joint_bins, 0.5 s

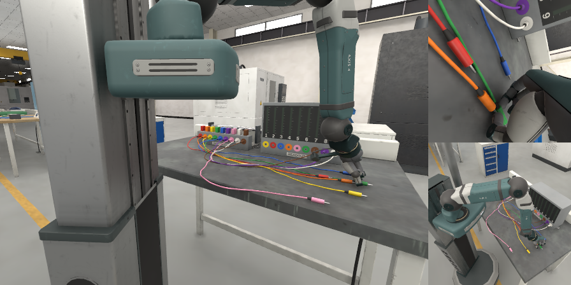R joints -25 70 101 -36 -40, 573 231 -2, 38 -25 -89, 55 83 0, 1, tips 17 35 105, 19 58 106, 6 43 71. Torso joints 820. Base. Camera 129 -393 260, -5 98 -20, 100 5 0

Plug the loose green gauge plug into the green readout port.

128 120 135 130 128 0 128 130 127 129 126 127 128 128 124 128 128 128 128
